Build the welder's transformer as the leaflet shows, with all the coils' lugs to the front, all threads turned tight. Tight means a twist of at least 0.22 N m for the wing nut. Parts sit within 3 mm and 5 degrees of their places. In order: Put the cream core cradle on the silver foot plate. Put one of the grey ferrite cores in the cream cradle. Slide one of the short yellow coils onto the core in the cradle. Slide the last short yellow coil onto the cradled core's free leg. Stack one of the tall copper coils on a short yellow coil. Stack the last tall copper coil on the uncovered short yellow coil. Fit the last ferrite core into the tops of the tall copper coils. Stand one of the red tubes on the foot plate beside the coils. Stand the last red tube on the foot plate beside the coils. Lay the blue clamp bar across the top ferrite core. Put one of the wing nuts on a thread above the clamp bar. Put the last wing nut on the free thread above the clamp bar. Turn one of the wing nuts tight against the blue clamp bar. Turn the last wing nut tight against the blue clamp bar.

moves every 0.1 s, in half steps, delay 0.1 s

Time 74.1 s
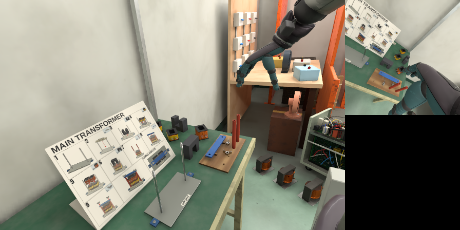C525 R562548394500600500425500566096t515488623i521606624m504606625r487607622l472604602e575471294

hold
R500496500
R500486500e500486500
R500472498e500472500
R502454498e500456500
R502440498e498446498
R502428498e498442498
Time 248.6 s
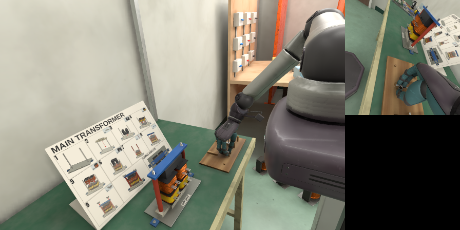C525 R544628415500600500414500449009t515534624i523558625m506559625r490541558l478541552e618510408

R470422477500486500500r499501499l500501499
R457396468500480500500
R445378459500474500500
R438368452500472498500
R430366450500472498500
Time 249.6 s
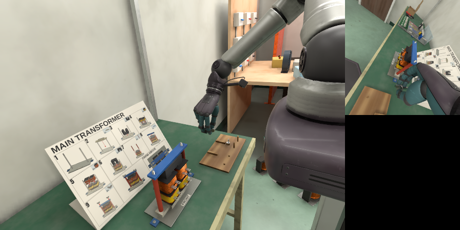C525 R521588400500600500430501428009t515534624i524558625m506559625r490543556l478542551e604480406

R383458419498474500500t500506499i499497499m500496499
R388480422500470500500
R398494429500470502500
R423504445500474502500
R447506461500482502500
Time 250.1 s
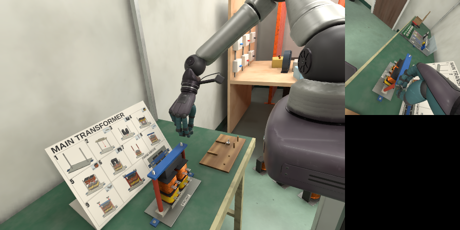C525 R500581386501600500444500417009t515534624i524558625m506559625r490543556l478542551e584477410

R472506477
hold
R496502496500498500500
R500500498
hold
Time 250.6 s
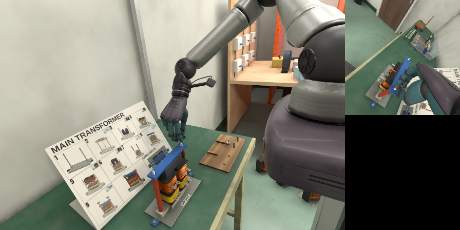C525 R494582382500600500449500414009t515534624i524558625m506559625r490543556l478542551e576479412

hold
hold
hold
hold
R504498498
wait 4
R500502498
R500506498500500502500
R500514498
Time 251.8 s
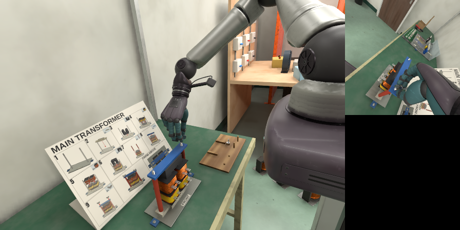C525 R495582382500600500449500414009t515534624i524558625m506559625r490543556l478542551e576479412

R500518498t501507498m500496498
R500520498
R500518498
hold
hold
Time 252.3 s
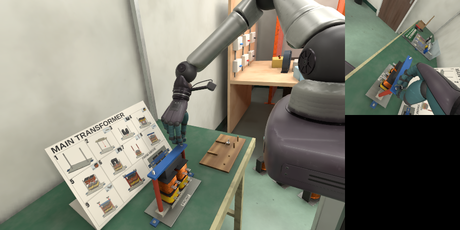C525 R494585382500600500449499414009t515534624i524558625m507558625r490543556l478542551e576481413

Rm499496498
hold
Rt500508498i499496499
Rt501510497m500495498
R500502500502506500500i499495499
R500502500502534500500i499495498
R500502500500570500500t500510497
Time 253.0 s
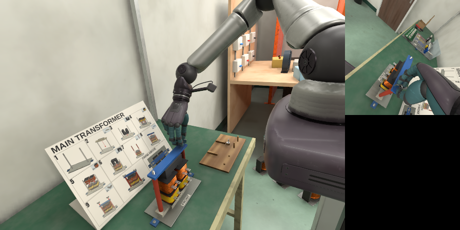C525 R495586382500600500448500414009t516535624i524558626m506558625r490543556l478542551e576481413

R500500500500610500500
R500500500500636500500
R500500498500652500500
R500500498500658500500
R500500500502660502500i500498499e371410410
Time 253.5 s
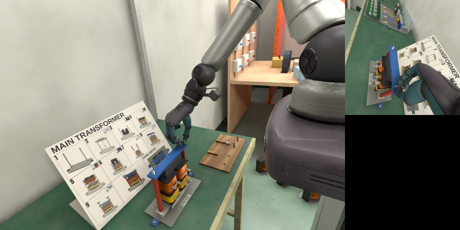C525 R494586382501600499404500472009t514533624i523556625m506558625r490543556l478542551e575469405

R502500504504652500500
R506500505504614500500t505513496
Ri499498500m500497499
R506500503504532500500
Ri499496499
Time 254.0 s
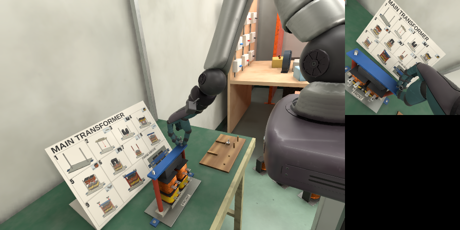C525 R494586382500600500412500547009t514533624i523556625m506558625r490543556l478542551e555456392

hold
R502500502
Rt502508498i499497499m499497499
Rt501503500i500499500m500499500
Rt500499500i500501500m500501500
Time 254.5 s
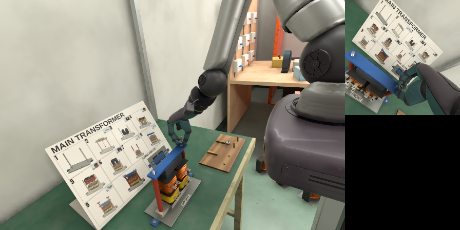C525 R494586382500600501414499550009t515533624i523556625m506558625r490543556l478542551e553456391

Rt500497500i500503500m500503500
Rt500495500i500505500m500506500
Rt500493500i500510500m500508500r500500503l501498503
Rt500495500r500499504l500499503
Rt500498500r500498507l500499504
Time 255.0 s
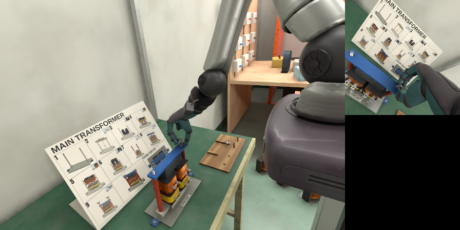C525 R494587382500600501414499551023t514526624i523564625m506565625r490542557l478541553e553456391

Rr500499504l500499502
Rr500501504l501498504
Rr500500502l501499504
Rr500500502
hold
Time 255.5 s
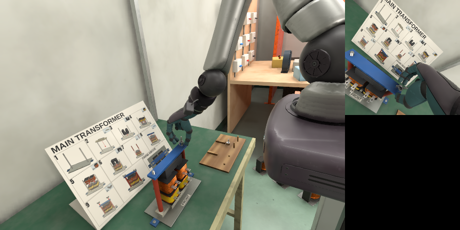C525 R494587382500600501414499551027t514526624i524568625m506567625r490541564l479539558e553456391

Rr500499501l500500501
Rr500499501
hold
Rr500500501
R502498498
R502488498
R502474498t501499500i500501500m500502500
R504450500500502500500
R508432503500506500500
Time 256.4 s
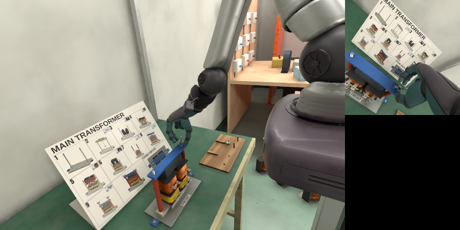C525 R494585382500600501414499551028t515525625i524568625m507568625r490541566l478539560e553454389

R519432516498520500500
R534448529498538500500e531446420
R556486551496564500500e511478463
R574522569496586500500e491508509
R591552582496604500500e472536550
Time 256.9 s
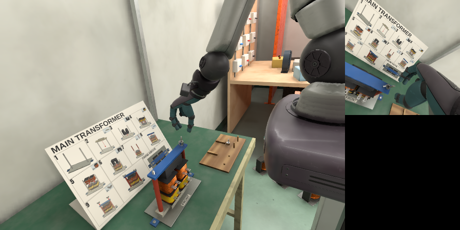C525 R500575387500600499427500568029t515525625i524568625m507569625r490541566l478539560e559444375

R598570591498614498500e459554573
R600578591500620496500e455568582
R600580591500624496500e456576584
R601582587500624496500e463580581
R601582587500626496500e473582580
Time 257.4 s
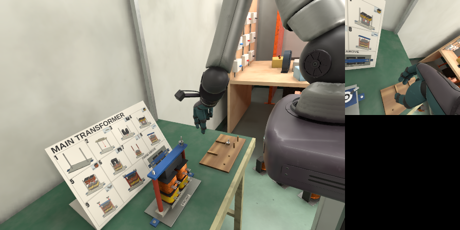C525 R517588404499600498493502600029t515525625i524568625m507569625r490541566l478539560e553453387

R601582587500626496500e485586577
R599582587501626494500e497588576
R599582587500626496500e511592575
R597582585502622496500e524594574
R591580580502614496500
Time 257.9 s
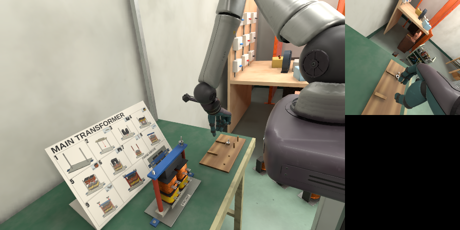C525 R536604421499600498569502572029t515525625i524568625m507569625r490541566l478539560e551469402

R582576569502600498500
R564562554502576498500
R545546536502552498500
R524528520502530500500
hold
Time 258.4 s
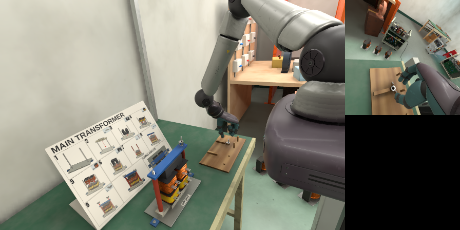C525 R549617433500600500597500524029t515525625i524568625m507569625r490541566l478539560e557484413

hold
hold
hold
R500506498
R502516498
R502534498
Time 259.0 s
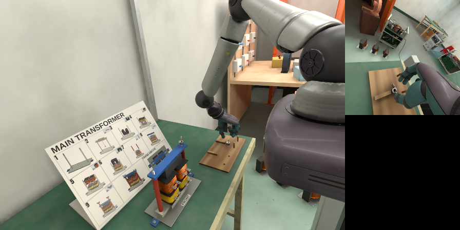C525 R550618433500600500598500519029t515525625i524568625m507569625r490541566l478539560e558486414

R502550498t500506500i500496500m500495500
R500552498
R500544498m500495500
R500528498t500505500i500496500m500495500
Rt500504500i500496500m500495500
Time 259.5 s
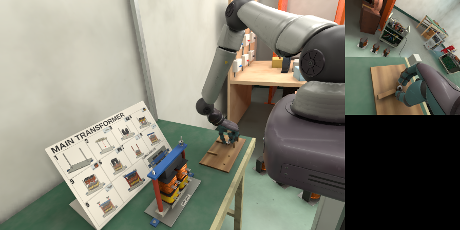C525 R550627433500600500598500519019t515530625i524565625m506564625r490541566l478539560e555493416

Rt500499500i500496500m500495500
Rt500498500i500496500m500495500
Ri500496500m500495500
Ri500496500m500495500
Ri500496500m500495500
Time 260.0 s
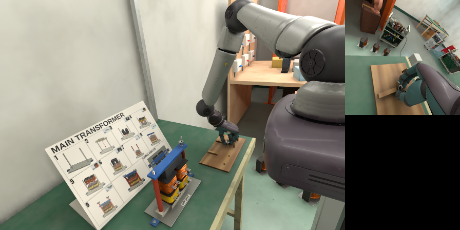C525 R550628433500600500598500519012t515530625i524559625m507557626r490541566l478539560e555495417

Ri500495500m500499500
Ri500495500m500501500
Rt500504499i500499500m500498499
Rt501508498i499499499m500496498r500500499l501500499
Rt501513497i499497498m499494498r500500497l501500497
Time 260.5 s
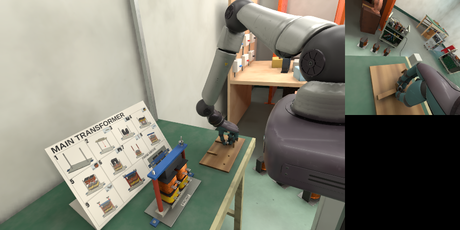C525 R550628433500600500598500519011t515529625i524555626m507554625r490541566l478539560e555495417

Rt502514496i499495497m499494497
Rr500500497
Ri499494498r500500497l501500497
Rt501512497
Ri498493498r500500497
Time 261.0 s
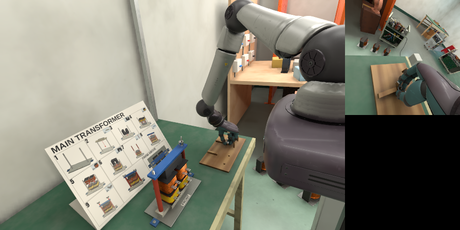C525 R550628433500600500598500520008t515532624i524556625m506553625r490540562l479539556e555495417

R500496498r500500497l500500498
R500486498
R500470498
R498442496500496500500r500501498l500501498
R493418487500486500500
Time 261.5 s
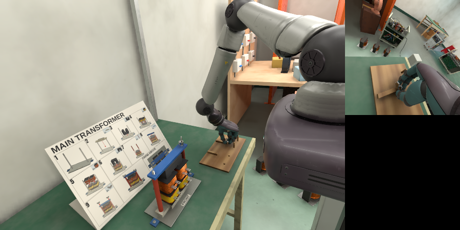C525 R550626433500600500598500520008t515531624i524556625m506553625r490540559l479539553e555494416

R478396474500468500500
R464386457500444500500r499501499l500501499
R443382437500418500500
R429384419500396500500e481380416
R422386409500382500500m500495498r500502499l500501500e488382407
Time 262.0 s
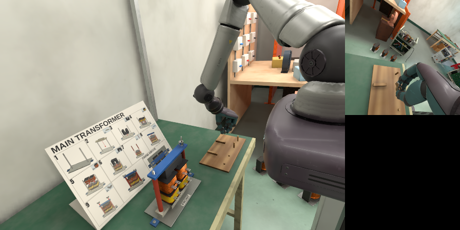C525 R544606427499600500588500548008t515531624i524556625m506553625r490542557l478541551e555476408

R418390402500374500500e499388400
R418398402500372500500e511396399
R416408400500372500500e521406399
R416424402500372500500e526422410
R416438402500372500500e531436420
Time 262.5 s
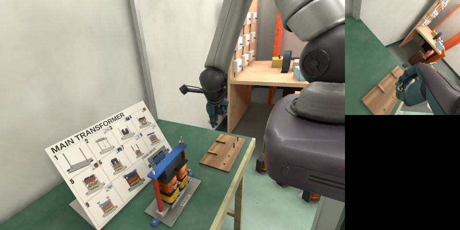C525 R528586410500600500524500597008t515532624i524556625m507553625r490543556l478542551e555454390

R416450402500372500500e534450435
R416458402500372502500
R416460402500370502500
R416462404500370502500
R418464404500370500500
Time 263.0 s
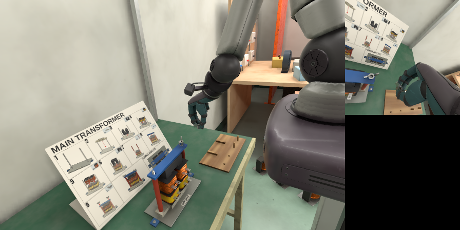C525 R512578393500600500450500586008t515532624i524556625m507553625r490543556l478542551e560444377

R418468406500372500500
R418478406500372500500
R418490408498372502500
R416506408498372502500
R414518410498372502500
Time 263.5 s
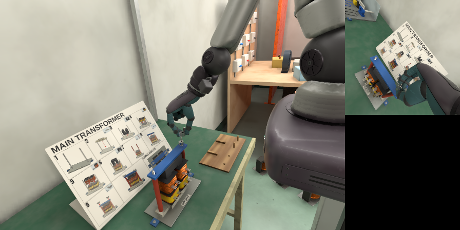C525 R495573373501600501400501510008t515532624i524556625m507553625r490543556l478542551e566444377

R412528410498372502500
R413534412498374502500e420616607
R419538417498384502500
R430536426498398502500
R449530441498422502500
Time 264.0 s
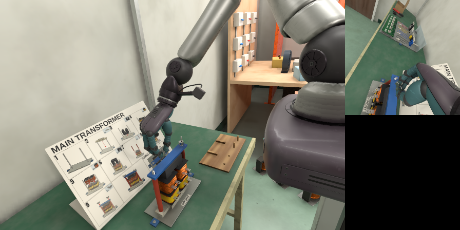C525 R478578356501600501425501433008t515532624i524556625m507553625r490543556l478542551e556462398

R465524459500446502500
R482514476500470502500
R493508489
R498502496
hold
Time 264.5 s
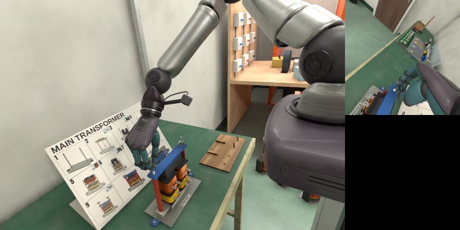C525 R472582349500600500449500414008t515532624i524556625m507553625r490543556l478542551e545474403

hold
R502502500
R502506500498500500500
R502512500
R502518498
R502520498
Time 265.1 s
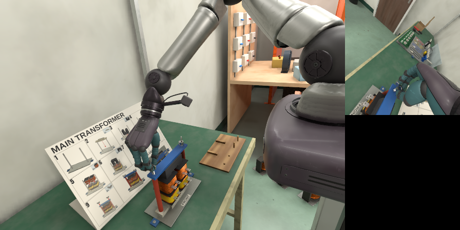C525 R472583349500600500449499414008t515532624i524556625m507553625r490543556l478542551e544475404

R502518498
hold
R502506500
hold
hold
